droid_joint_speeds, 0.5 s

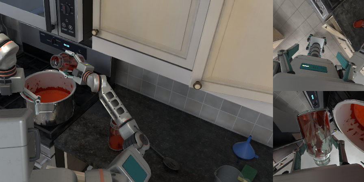R joints 70 32 -45 80 -124 37 -75, 837 -161 1273, 81 58 -5, -28 33 -90, 95. L joints 144 10 -88 82 -88 134 -149, 343 11 1368, 0 0 -100, 0 -100 0, 144. Torso joints 310. Camera -500 -203 2115, 77 -20 -60, -18 -98 10

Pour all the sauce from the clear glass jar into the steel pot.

[0.09, 0.00, -0.20, -0.11, 0.16, -0.21, -0.67, 0.48, 0.00, 0.00, 0.00, 0.00, 0.00, 0.00, 0.00, 0.00, 0.000]
